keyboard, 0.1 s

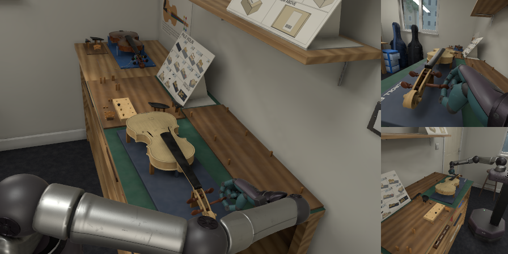R 150 719 762, -66 74 14, -27 -41 87, 0, tips 18 35 106, 19 53 109, 7 43 68, -10 42 61, -22 40 55. Base. Camera 775, 4 52 86, 100 -8 0

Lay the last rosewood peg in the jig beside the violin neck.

> a1 s1
